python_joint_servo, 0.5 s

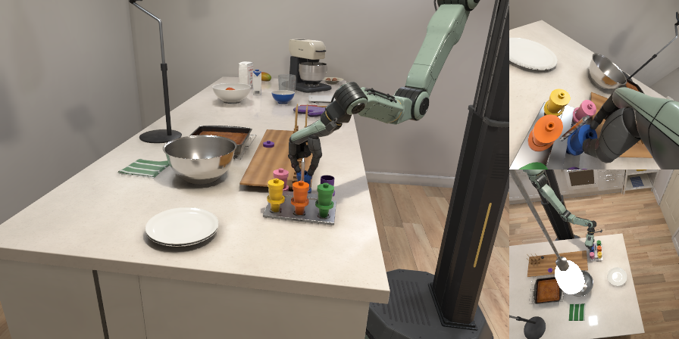R joints -52 28 80 -36 -96 68, 546 407 123, 0 -1 -100, 92 -40 0, 13, tips 20 32 149, 21 75 150, 8 54 76, -14 52 68. Torso joints 823. Base. Camera 496 1556 588, 16 -91 -38, -98 -17 0
arm.servo_j([-0.905, 0.486, 1.389, -0.630, -1.674, 1.185])
arm.gripper.move(0.013)
arm.move_thumb(0.020, 0.032, 0.149)
arm.move_index(0.021, 0.075, 0.150)
arm.move_middle(0.008, 0.054, 0.076)
arm.move_ring(-0.014, 0.052, 0.068)
torso.move(0.823)
base.move(0.000, 0.000, 0.000)

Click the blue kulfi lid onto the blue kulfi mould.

arm.servo_j([-0.904, 0.488, 1.384, -0.627, -1.671, 1.186])
arm.gripper.move(0.000)
arm.move_thumb(0.020, 0.041, 0.147)
arm.move_index(0.022, 0.066, 0.148)
arm.move_middle(0.008, 0.053, 0.077)
arm.move_ring(-0.014, 0.052, 0.069)
